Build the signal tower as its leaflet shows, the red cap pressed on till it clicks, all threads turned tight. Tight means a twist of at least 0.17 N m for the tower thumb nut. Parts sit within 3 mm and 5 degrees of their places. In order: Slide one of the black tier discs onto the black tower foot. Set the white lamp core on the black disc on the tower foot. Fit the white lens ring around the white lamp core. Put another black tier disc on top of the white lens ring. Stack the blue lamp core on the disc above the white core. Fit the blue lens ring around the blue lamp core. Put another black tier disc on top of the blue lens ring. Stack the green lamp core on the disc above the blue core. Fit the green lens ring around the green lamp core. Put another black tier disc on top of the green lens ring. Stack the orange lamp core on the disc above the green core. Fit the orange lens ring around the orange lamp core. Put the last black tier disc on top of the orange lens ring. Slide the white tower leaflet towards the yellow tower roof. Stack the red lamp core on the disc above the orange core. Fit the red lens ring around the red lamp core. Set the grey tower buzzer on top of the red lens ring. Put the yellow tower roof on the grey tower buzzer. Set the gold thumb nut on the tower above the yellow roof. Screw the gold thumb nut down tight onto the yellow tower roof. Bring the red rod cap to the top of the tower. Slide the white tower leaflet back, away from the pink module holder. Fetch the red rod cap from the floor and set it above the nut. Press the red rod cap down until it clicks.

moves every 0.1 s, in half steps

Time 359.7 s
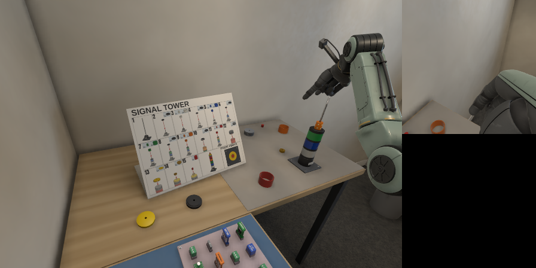C530 R616562444469585542582501558052t519507649i519604650m508553589r487548580e607563327

R500568581506528502500
R502578573506526502500
R507584567506526502500
R507590559504526501500
R508594553504526501500
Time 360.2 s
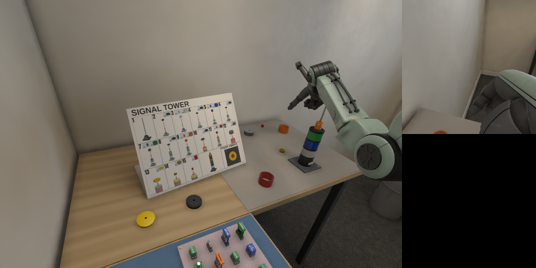C530 R617584464480583552593500536053t519507649i519605650m508553589r487548580e604561336

R509592549504526501500
R509590544504526501500
R508586539503522499500
R507582533503520499500
R508574532502518501500
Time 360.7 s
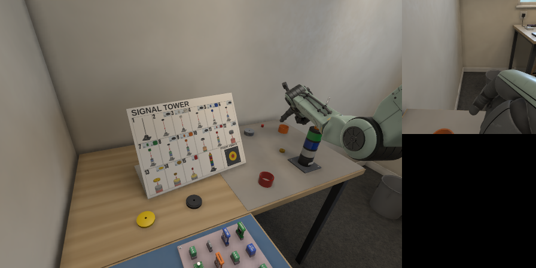C530 R619606476491581558599500515053t519507649i519605650m508553589r487548580e602557347

R507566529500514500500
R505550522500508500500
R502526508500504500500
hold
hold
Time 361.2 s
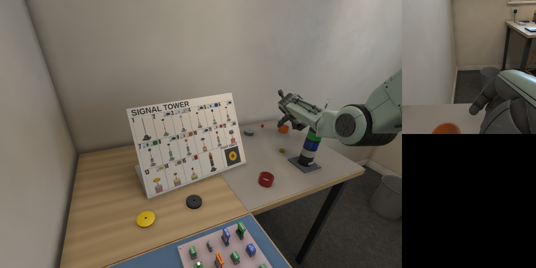C530 R620615480494581559600500510053t519507649i519605650m508553589r487548580e601553356

hold
R500502500
Ri500499500
R500510512t500503500i500496500
R499522523t500507500i500495500
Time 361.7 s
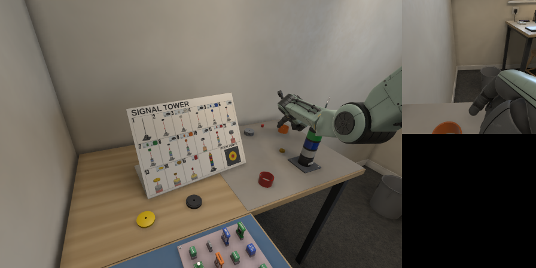C530 R620617481494581558600500510050t519508649i519602650m508553589r487548580e601552357

R499526528t500509500i500495500
R499528528t500503500i500495500
R500524526t500502500i500496500
R499518521i500498500
R500512514t501505500i501495500m500500498r500500498
